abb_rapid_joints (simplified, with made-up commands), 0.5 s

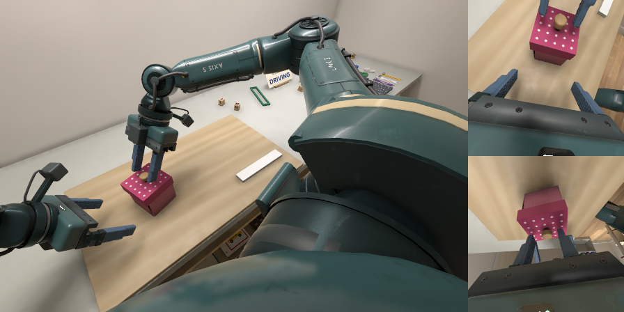R joints 102 62 -110 107 -62 59 122, 437 -198 117, 0 51 -86, -100 -4 -2, 45. L joints 121 -3 -147 99 -139 -15 73, 428 -90 72, 3 -62 -78, -100 -6 1, 108. Torso joints 371. Base. Head -54 45. Camera 78 -66 482, 42 -57 -70, -80 -59 0
T_ROB_R: MoveAbsJ [101.7,61.9,-110.2,107.0,-62.3,59.3,122.0], v10, fine, tool0;
T_ROB_R: g_MoveTo 45.4;
T_ROB_L: MoveAbsJ [120.7,-3.3,-147.2,98.8,-139.1,-14.8,72.6], v10, fine, tool0;
T_ROB_L: g_MoveTo 107.8;
Set_torso [371.1];
Set_base [0.0,0.0,0.0];
Set_head [-53.5,44.6];

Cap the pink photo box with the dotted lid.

T_ROB_R: MoveAbsJ [110.0,68.4,-109.0,102.1,-56.2,72.7,115.1], v200, fine, tool0;
T_ROB_R: g_MoveTo 75.9;
T_ROB_L: MoveAbsJ [120.6,-3.3,-147.2,98.7,-139.1,-14.8,72.5], v10, fine, tool0;
Set_base [-0.1,-0.1,0.0];
